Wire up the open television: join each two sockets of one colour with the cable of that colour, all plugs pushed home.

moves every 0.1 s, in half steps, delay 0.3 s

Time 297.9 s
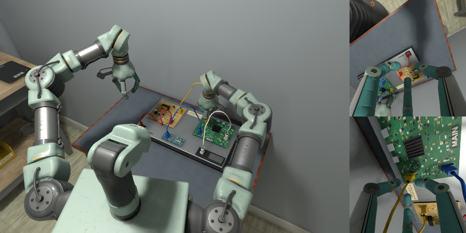C545 R544702460507597522403511478036t500474646i523513647m477513647e571637384 L452655443500600500412500547037t500526647i523487646m478487646e398614400

Rt500511495i485491492m515492492
Rt500503500i497498500m503498500
Rt500511494i485491491m515491491
Rt500523485i472484476m527484477
Rt500533474i462478458m537479459
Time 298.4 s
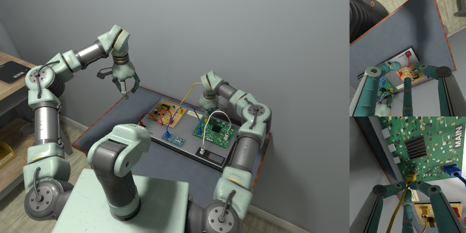C545 R545703461506597522403511478003t500489645i508505644m493504644e571637384 L453655443500600500412500547037t500526647i523487646m478487646e398614400

Rt500529479i466480465m532481467
Rt500526482i468481470m527483473
Rt500523484i470482473m525484476
Rt500522485i472483475m523485478
R499496497t500521487i473483477m522486480
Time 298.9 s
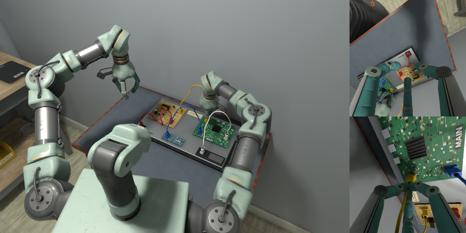C545 R545703461506597521403511478000t500492644i507505644m498503642e571638384 L453655443500600500412500547037t500526647i523487647m478487646e398614400

Rt500520487i474484478m521487481
hold
Rt500519488i475485480m520487483
Ri476485480m519488483
Rt500518489i476485481m519488484
R497494497
Ri477486481m518488484
Ri477486482m518489485
Rt500517489
Rt500517490i478486483m517489486
hold
